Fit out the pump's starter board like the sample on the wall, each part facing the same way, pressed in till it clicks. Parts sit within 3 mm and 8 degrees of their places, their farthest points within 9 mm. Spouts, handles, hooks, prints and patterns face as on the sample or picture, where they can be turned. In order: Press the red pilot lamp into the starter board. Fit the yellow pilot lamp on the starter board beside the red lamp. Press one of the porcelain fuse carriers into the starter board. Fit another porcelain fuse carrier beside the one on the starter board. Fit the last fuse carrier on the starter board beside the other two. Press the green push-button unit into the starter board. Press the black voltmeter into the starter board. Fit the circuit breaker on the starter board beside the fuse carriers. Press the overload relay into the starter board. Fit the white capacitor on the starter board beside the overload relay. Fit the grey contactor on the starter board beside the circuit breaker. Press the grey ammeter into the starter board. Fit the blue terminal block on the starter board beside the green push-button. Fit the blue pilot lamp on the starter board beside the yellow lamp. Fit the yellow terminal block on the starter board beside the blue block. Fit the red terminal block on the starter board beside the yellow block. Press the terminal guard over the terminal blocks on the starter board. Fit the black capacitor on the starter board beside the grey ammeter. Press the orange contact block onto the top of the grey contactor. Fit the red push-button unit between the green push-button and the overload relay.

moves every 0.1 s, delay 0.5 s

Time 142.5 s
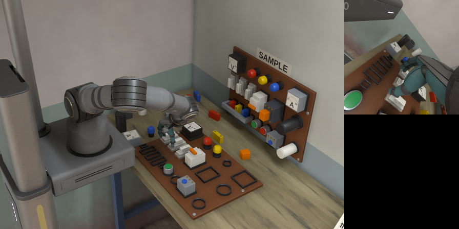C534 R496750574502600500446501584058t513504604i518574605m504574605e475659500

R478499567500500500500
R478499568
R478500568500500501500
R478501566
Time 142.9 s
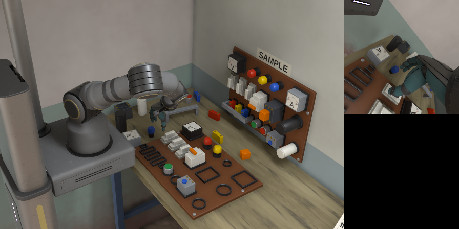C534 R486749600501600500446500584058t513504604i518574605m504574605e486657520

R479502562
R482502554
R485504544
R491507528
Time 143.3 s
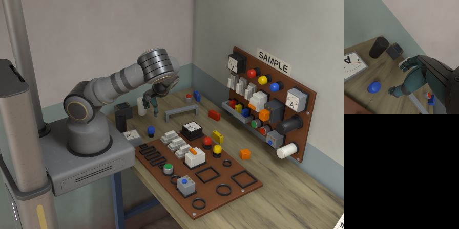C534 R480749620501600500446501584058t513504604i518574605m504574605e490657536

R495508515
R499507505
hold
hold
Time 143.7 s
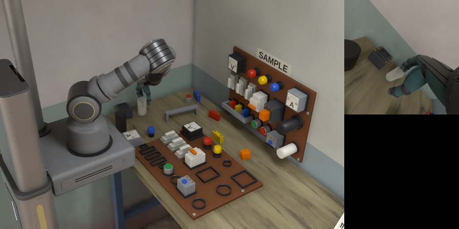C534 R472750641500600499446500584058t513504604i518574605m504574605e489660556

hold
hold
hold
R501499499
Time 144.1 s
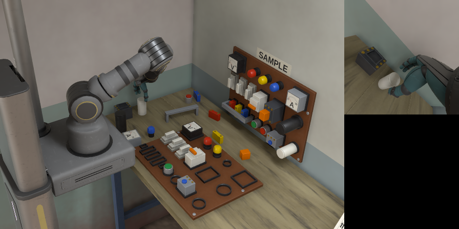C534 R469753649500600499446500584058t513504604i518574605m504574605e488662563

R501499498
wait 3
R500506500t500504500i500497500m500497500
R500513499t500506500i500495500m500495500
R499518499t500506500i500495500
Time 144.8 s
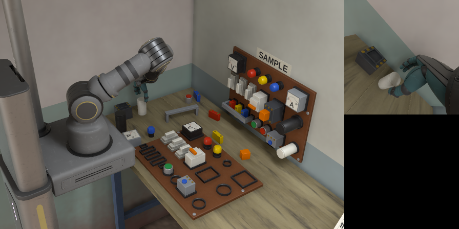C534 R470753649500600500446500584058t513504604i518574605m504574605e489663563

R500518499t500505500i500495500m500495500
R500512500t500505500i500495500m500495500
R500507500t500504500i500495500m500495500
R500503499t500504500i500495500m500495500
Rt500504500i500495500m500495500
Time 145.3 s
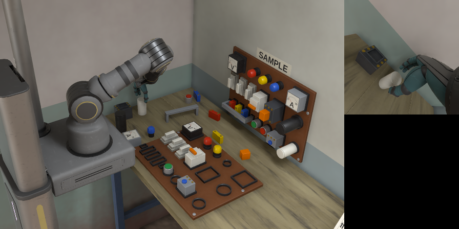C534 R469755649500600500446500584053t513507604i518572605m504572605e489664563

Rt500504500i500495500m500495500
Rt500504500i500495500m500495500
Rt500499500i501500500m500494500
Rt500505499i500497499m500498499
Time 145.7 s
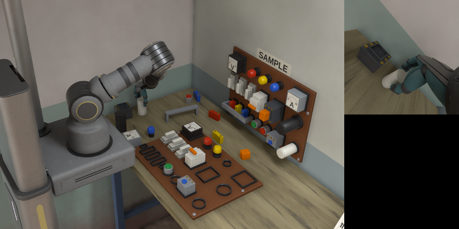C534 R469760649500600500446500584040t513513604i518565605m504565606e490667565

Rt501517497i500490498m500496498
Rt502526493i499485496m500494497
Rm500493497
Rt502525493i499483495m500490497
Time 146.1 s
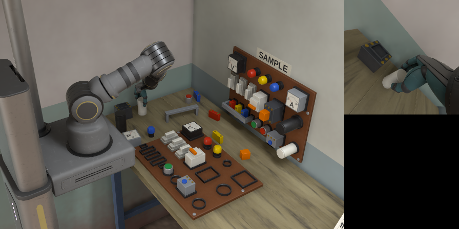C534 R469760649500600500446500584033t513515604i518561605m504561606e490667565

R501496499t502525492
R501489499t502526492i499482495
R506483492500502500500
R515479479500506500500t502527491
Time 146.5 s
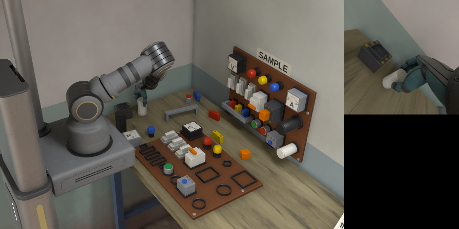C534 R469760649500600500446500584029t513518604i518559605m504560605e490667565

R524478465500511500500t503528491i499482494
R531478453500516500500m501490497
R534479445500520500500
R535481441500521500500
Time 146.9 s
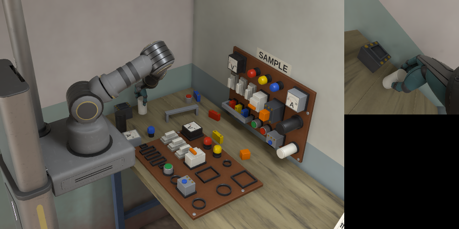C534 R470757648500600500447500585029t513517604i518559605m503559605e489665564

R534483439500522500500
R533485438499521500500
R531486437499521501500
R530487437499522501500
